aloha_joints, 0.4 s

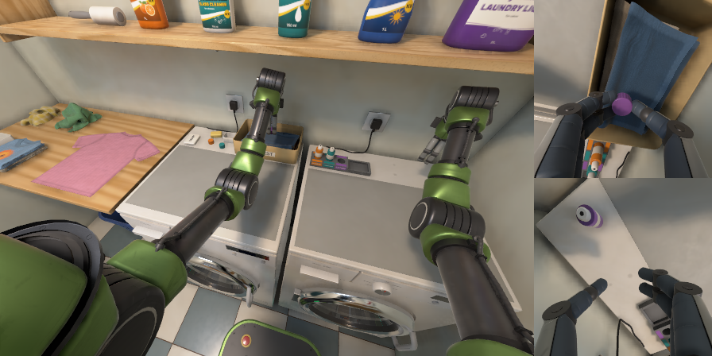R joints 12 65 58 -9 -84 -168, 796 -393 125, 0 0 -100, -89 45 0, 43, tips 0 -30 146, 12 29 147, -12 29 147. L joints -4 61 68 -11 -85 -167, 804 193 128, 6 1 -100, 98 21 6, 16, tips 0 18 145, 12 -16 146, -12 -15 146. Torso joints 427. Base. Camera 113 21 583, 66 19 -73, 27 -96 0
[-0.069, 1.056, 1.179, -0.192, -1.492, -2.921, 0.13, 0.000, 0.018, 0.145, 0.012, -0.016, 0.146, -0.012, -0.015, 0.146, 0.213, 1.137, 1.014, -0.159, -1.469, -2.929, 0.34, 0.000, -0.030, 0.146, 0.012, 0.029, 0.147, -0.012, 0.029, 0.147, 0.427, 0.000, 0.000, 0.000]

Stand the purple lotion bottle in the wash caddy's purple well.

[-0.069, 1.056, 1.179, -0.192, -1.492, -2.921, 0.01, 0.000, -0.001, 0.137, 0.012, 0.004, 0.138, -0.012, 0.001, 0.140, 0.303, 1.209, 0.841, -0.168, -1.374, -2.910, 0.34, 0.000, -0.030, 0.146, 0.012, 0.029, 0.147, -0.012, 0.030, 0.147, 0.427, 0.000, 0.000, 0.000]
